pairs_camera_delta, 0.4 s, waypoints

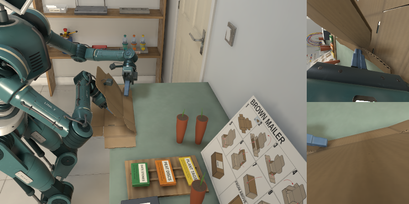R -169 31 1276, 62 60 51, 13 56 -82, 70. L -130 -41 1336, -7 93 -36, 2 36 93, 0. Base. Camera 1609, 5 -83 -55

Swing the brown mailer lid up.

R: position x=+0 y=+9 z=+6 rotation rx=-0.1 ry=-0.8 rz=+1.1 grip=-1 | L: position x=-8 y=+11 z=+7 rotation rx=+1.0 ry=-0.4 rz=+1.5 | base forward=+0 left=+0 turn_left=+0.0
